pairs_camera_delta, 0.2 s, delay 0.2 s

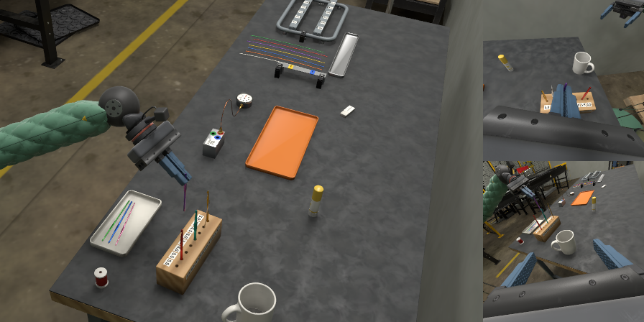R 90 320 950, -24 -33 91, 97 -3 24, 110. L -127 37 1215, 66 75 10, -59 59 -54, 3. Camera 1068, 8 -75 -66

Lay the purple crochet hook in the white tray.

R: position x=+0 y=+0 z=+0 rotation rx=+0.0 ry=+0.0 rz=-0.1 | L: position x=-55 y=+30 z=+30 rotation rx=+20.1 ry=+5.3 rz=+18.6 grip=-3
